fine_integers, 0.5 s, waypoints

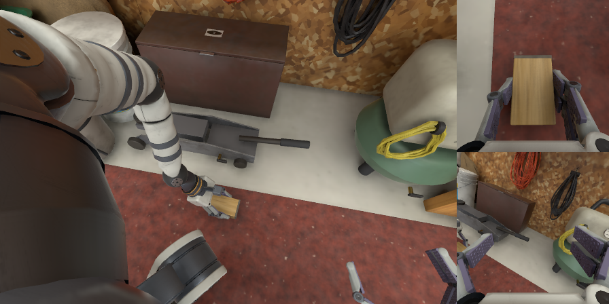R 454 -84 355, 45 89 -7, 85 -40 34, 120. L 304 221 36, 39 -45 -80, -75 -66 0, 59. Camera 210 54 767, 26 40 -88, 83 -55 0
45408,-8420,35522,-14862,-13246,-17259,11996,30373,22073,3643,25147,-11401,8272,5935

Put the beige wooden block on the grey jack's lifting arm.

45393,-8426,35521,-14859,-13251,-17260,12000,30786,31442,17195,27790,-6781,9019,4908
